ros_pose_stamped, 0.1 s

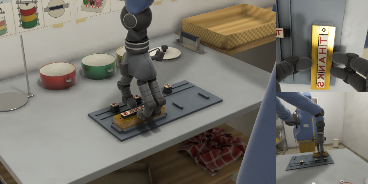R 542 -6 860, -1 0 -100, -97 24 1, 34, tips 0 -30 158, 15 27 160, -15 27 160. Camera -166 803 1465, 59 -67 -45, -76 -65 -2
pose: {position: {x: 0.5418, y: -0.0065, z: 0.8598}, orientation: {x: 0.617, y: -0.787, z: -0.004, w: 0.004}}
gripper: {position: 0.0339}
thumb: {thumb_x: 0.0000, thumb_y: -0.0298, thumb_z: 0.1584}
index: {index_x: 0.0152, index_y: 0.0267, index_z: 0.1600}
middle: {middle_x: -0.0152, middle_y: 0.0267, middle_z: 0.1598}

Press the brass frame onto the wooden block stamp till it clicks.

pose: {position: {x: 0.5417, y: -0.0065, z: 0.8605}, orientation: {x: 0.616, y: -0.787, z: -0.003, w: 0.004}}
gripper: {position: 0.0190}
thumb: {thumb_x: 0.0000, thumb_y: -0.0227, thumb_z: 0.1564}
index: {index_x: 0.0152, index_y: 0.0207, index_z: 0.1580}
middle: {middle_x: -0.0152, middle_y: 0.0207, middle_z: 0.1578}
